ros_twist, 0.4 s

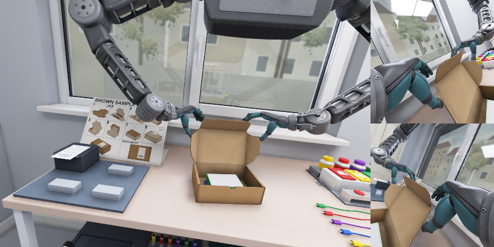R 72 -81 1039, 17 61 -77, 52 61 60, 76, tips 15 1 124, 21 92 125, 4 92 126, -12 93 122. L 41 147 1040, 36 -53 -77, -69 41 -60, 76, tips 15 -1 125, 21 -92 125, 4 -92 126, -12 -93 122. Base. Camera -611 145 1230, 96 7 -27, 10 -99 9

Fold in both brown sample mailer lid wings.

right_twist: {linear: {x: -0.020, y: 0.085, z: 0.001}, angular: {x: 0.05, y: 0.02, z: 0.16}}
right_gripper: {position: 0.076}
right_thumb: {thumb_x: 0.000, thumb_y: 0.000, thumb_z: 0.000}
right_index: {index_x: 0.000, index_y: 0.000, index_z: 0.000}
right_middle: {middle_x: 0.000, middle_y: 0.000, middle_z: 0.000}
right_ring: {ring_x: 0.000, ring_y: 0.000, ring_z: 0.000}
left_twist: {linear: {x: 0.008, y: -0.087, z: 0.002}, angular: {x: -0.04, y: 0.00, z: -0.16}}
left_gripper: {position: 0.076}
left_thumb: {thumb_x: 0.000, thumb_y: 0.000, thumb_z: 0.000}
left_index: {index_x: 0.000, index_y: 0.000, index_z: 0.000}
left_middle: {middle_x: 0.000, middle_y: 0.000, middle_z: 0.000}
left_ring: {ring_x: 0.000, ring_y: 0.000, ring_z: 0.000}
cmd_vel: {linear: {x: 0.000, y: 0.000}, angular: {z: 0.000}}
